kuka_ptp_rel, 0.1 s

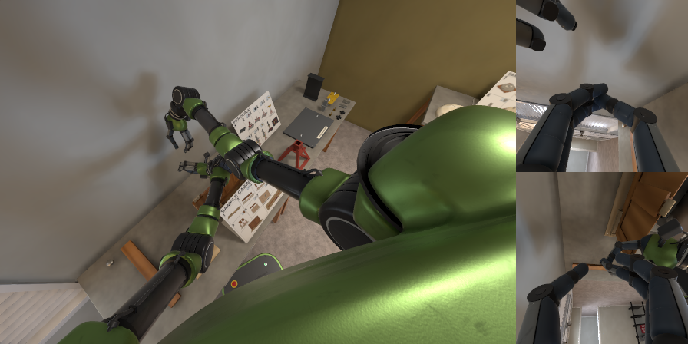R joints -12 51 51 34 -78 159, 713 23 416, -30 24 -92, -73 -68 6, 37, tips 0 -28 146, 12 27 146, -12 27 146. L joints -37 27 62 -47 -83 101, 657 66 346, 58 81 -7, 12 -17 -98, 0, tips 0 -2 138, 12 -1 143, -12 -1 143. Torso joints 816. Base. Camera 96 -33 1046, 45 -25 -86, -48 -88 0

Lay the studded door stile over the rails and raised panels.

R: GRIP(37.4)
L: PTP_REL {A1 0.51, A2 -0.72, A3 1.24, A4 0.85, A5 -0.29, A6 -1.81}
L: SET_thumb({thumb_x 0.0, thumb_y 5.6, thumb_z 2.9})
L: SET_index({index_x 0.0, index_y -5.5, index_z 1.8})
L: SET_middle({middle_x 0.0, middle_y -4.8, middle_z 1.9})
